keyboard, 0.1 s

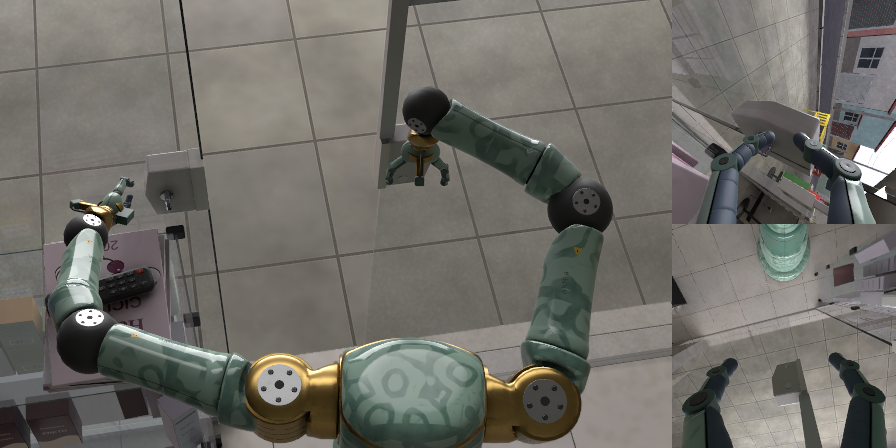R 154 1407 963, 0 100 0, -100 0 2, 71, tips 0 -42 97, 0 40 98. L -309 1554 1033, 23 52 82, 14 -86 50, 14, tips 0 13 96, 0 -12 97. Camera 2676, 2 85 53, 100 -2 0

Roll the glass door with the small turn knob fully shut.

R> x15 thumb 0 3 -1 index 0 -5 -1 L> d3 f5 w9 x6 thumb 0 -1 0
